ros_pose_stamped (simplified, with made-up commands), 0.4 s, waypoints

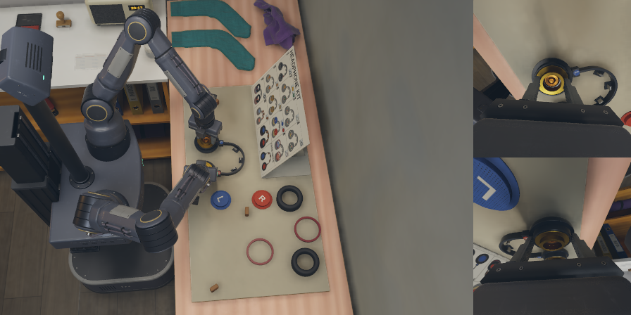R 400 -9 44, 8 49 -87, -99 16 -1, 76. L 419 119 55, 0 0 -100, 88 -47 0, 47. Base. Camera 441 -787 1706, 4 44 -90, 100 -8 1
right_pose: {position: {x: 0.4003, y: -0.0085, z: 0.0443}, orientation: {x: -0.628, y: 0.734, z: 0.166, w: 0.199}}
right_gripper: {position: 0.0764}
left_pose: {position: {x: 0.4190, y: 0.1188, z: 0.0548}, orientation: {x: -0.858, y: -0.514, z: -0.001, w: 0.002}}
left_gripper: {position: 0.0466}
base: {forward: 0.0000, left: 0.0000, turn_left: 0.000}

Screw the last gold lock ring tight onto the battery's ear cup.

right_pose: {position: {x: 0.4005, y: -0.0079, z: 0.0441}, orientation: {x: -0.633, y: 0.728, z: 0.169, w: 0.200}}
right_gripper: {position: 0.0914}
left_pose: {position: {x: 0.4190, y: 0.1191, z: 0.0551}, orientation: {x: -0.855, y: -0.519, z: -0.001, w: 0.002}}
left_gripper: {position: 0.0575}
base: {forward: 0.0001, left: 0.0000, turn_left: 0.000}
